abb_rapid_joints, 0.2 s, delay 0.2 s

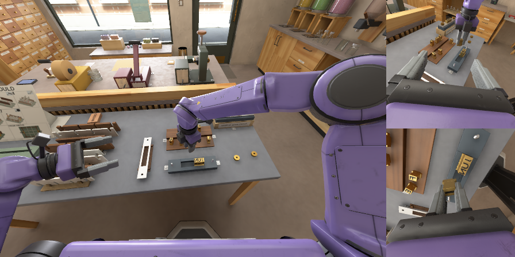R joints 133 4 50 98 117 68 100, 443 13 974, 0 -1 -100, -81 -59 0, 21. L joints 141 139 56 142 98 80 -70, 355 270 1087, 50 -81 -30, -85 -52 -3, 94. Torso joints 744. Base. Camera 129 0 1458, 66 -1 -75, -1 -100 0
T_ROB_R: MoveAbsJ [132.5,3.9,50.0,98.1,116.6,68.4,100.0], vmax, fine, tool0;
T_ROB_R: g_MoveTo 21.3;
T_ROB_L: MoveAbsJ [140.6,138.9,56.1,141.9,98.4,79.6,-70.2], vmax, fine, tool0;
T_ROB_L: g_MoveTo 94.0;
Set_torso [744.4];
Set_base [0.0,0.0,0.0];

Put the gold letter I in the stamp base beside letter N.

T_ROB_R: MoveAbsJ [132.1,-0.8,45.1,103.2,120.7,56.2,135.5], vmax, fine, tool0;
T_ROB_R: g_MoveTo 0.2;
T_ROB_L: MoveAbsJ [140.6,138.8,56.1,141.9,98.4,79.6,-70.0], vmax, fine, tool0;
Set_base [-0.2,0.0,0.0];
